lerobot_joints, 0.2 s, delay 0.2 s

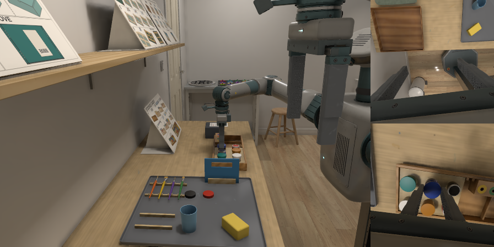R joints 120 81 -117 120 -85 89 44, 449 -476 95, 0 0 -100, -11 -99 0, 44. L joints 164 55 -122 100 134 -115 42, 395 395 477, 0 0 -100, 0 -100 0, 128. Torso joints 605. Base. Camera 594 861 627, 3 -95 -30, -100 -2 -4
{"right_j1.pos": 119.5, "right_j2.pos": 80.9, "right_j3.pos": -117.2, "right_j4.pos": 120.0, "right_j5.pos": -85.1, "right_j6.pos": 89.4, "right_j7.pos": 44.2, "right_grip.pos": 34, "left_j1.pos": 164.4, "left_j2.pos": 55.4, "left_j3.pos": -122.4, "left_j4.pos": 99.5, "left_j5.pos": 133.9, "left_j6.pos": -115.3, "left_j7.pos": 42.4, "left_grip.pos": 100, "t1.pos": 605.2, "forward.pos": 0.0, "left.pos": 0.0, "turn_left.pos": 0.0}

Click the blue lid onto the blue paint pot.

{"right_j1.pos": 122.4, "right_j2.pos": 80.5, "right_j3.pos": -120.6, "right_j4.pos": 120.2, "right_j5.pos": -84.9, "right_j6.pos": 88.7, "right_j7.pos": 44.4, "right_grip.pos": 26, "left_j1.pos": 164.4, "left_j2.pos": 55.4, "left_j3.pos": -122.4, "left_j4.pos": 99.6, "left_j5.pos": 133.9, "left_j6.pos": -115.3, "left_j7.pos": 42.4, "left_grip.pos": 100, "t1.pos": 605.4, "forward.pos": 0.0, "left.pos": 0.0, "turn_left.pos": 0.0}
